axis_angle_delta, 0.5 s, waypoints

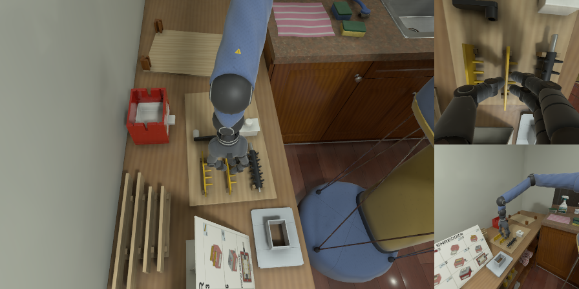R 709 -104 69, -5 0 -100, -100 3 5, 10, tips 0 -15 177, 15 17 178, -15 17 178. Base. Camera 802 262 843, -8 -50 -86, -99 12 2

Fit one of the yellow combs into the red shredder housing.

position: -0.1 0.0 -0.4; rotation: 0.67 -0.73 0.07 0.1; gripper: 0.0; thumb: 0.0 1.0 -0.2; index: 0.0 -0.6 -0.2; middle: 0.0 -0.7 -0.2
base: 0.0 0.0 0.0
